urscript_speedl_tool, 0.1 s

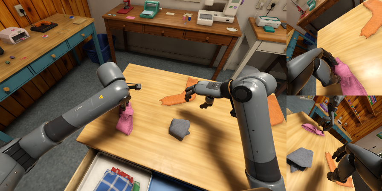R 222 445 354, -3 98 19, -80 -14 58, 45, tips 17 16 123, 26 78 124, 6 77 125, -13 40 66. L -87 496 380, 0 97 -26, -2 -26 -96, 38, tips 17 -20 123, 26 -74 125, 6 -74 125, -13 -40 67. Base. Head -7 49. Camera 679, 0 75 66, 100 0 0

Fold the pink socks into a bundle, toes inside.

speedl(in_tool([0.000, 0.000, 0.000, 0.00, 0.00, 0.00]), a=5) # right
rq_move(133) # right
set_thumb([0.000, 0.000, 0.000]) # right
set_index([0.000, 0.000, 0.000]) # right
set_middle([0.000, 0.000, 0.000]) # right
set_ring([0.000, 0.000, 0.000]) # right
speedl(in_tool([0.002, 0.048, -0.001, 0.18, -0.04, 0.31]), a=5) # left
rq_move(155) # left
set_thumb([0.000, 0.000, 0.000]) # left
set_index([0.000, 0.000, 0.000]) # left
set_middle([0.000, 0.000, 0.000]) # left
set_ring([0.000, 0.000, 0.000]) # left
set_base([0.000, 0.000, 0.00])
set_head([0.00, 0.00])
